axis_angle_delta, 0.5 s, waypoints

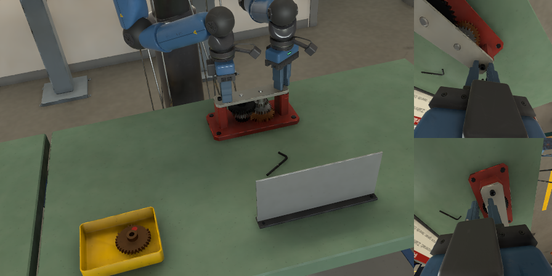R 380 -79 132, 0 0 -100, -91 41 0, 24. L 406 98 115, 0 0 -100, -25 97 0, 21. Base. Camera 1275 -585 807, -70 34 -63, 50 86 -10

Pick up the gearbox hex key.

right position: 17.3 3.2 -3.7; rotation: -0.01 0.00 1.00 32.1
left position: 0.1 0.0 0.0; rotation: -0.33 0.93 0.13 0.1
base: 0.0 0.0 0.0
